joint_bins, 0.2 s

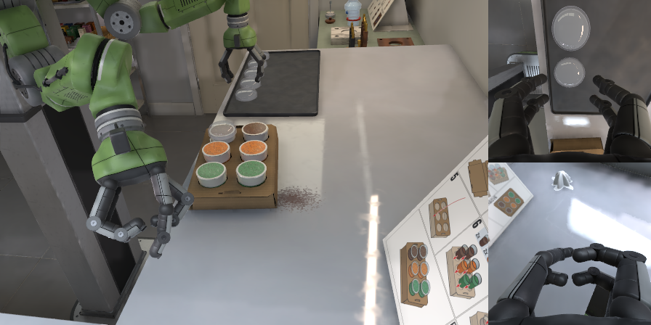R joints 36 -31 51 93 139 84 -91, 410 -528 181, 35 -61 -71, -87 -50 0, 0, tips 0 0 147, 18 11 108, -18 11 108, -18 -11 108. L joints 13 -32 50 88 131 134 -61, 376 261 75, 1 -1 -100, 100 1 1, 70, tips 18 43 147, 18 -43 147, -18 -43 146, -18 43 147. Torso joints 832. Base. Camera 618 -856 545, -20 80 -56, 98 17 -9

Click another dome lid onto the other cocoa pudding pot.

128 128 128 128 128 128 128 0 128 128 128 128 128 128 128 128 128 128 128 128 131 129 127 126 130 126 126 142 128 128 128 128 128 128 128 128 128 128 128 128 128 128 128 128
